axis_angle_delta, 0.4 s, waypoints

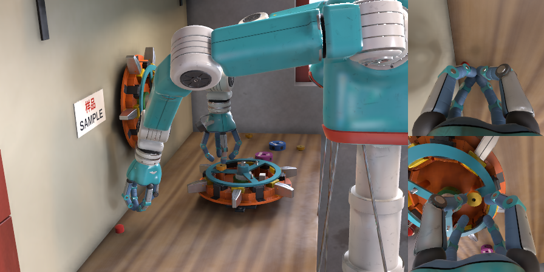R 398 -93 120, 0 0 -100, 39 -92 0, 40, tips 0 -27 123, 26 0 123, 0 26 123, -26 0 123. L 563 125 59, 28 0 -96, -65 -73 -19, 4, tips 0 10 120, 7 0 120, 0 -8 120, -7 0 120. Base. Camera 98 1233 592, 24 -93 -29, -97 -24 -5

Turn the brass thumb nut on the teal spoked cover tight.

right position: 0.4 -9.3 -0.4; rotation: 0.00 0.00 1.00 21.7; gripper: 4.3; thumb: 0.0 -0.2 0.0; index: 0.2 0.0 0.0; middle: 0.0 0.2 0.0; ring: -0.2 0.0 0.0
left position: -7.2 -6.8 2.8; rotation: 0.02 0.19 0.98 1.5; gripper: 0.3; thumb: 0.0 -0.2 0.3; index: -0.1 0.0 0.3; middle: 0.0 0.0 0.3; ring: 0.0 0.0 0.3
base: 0.0 0.0 0.0
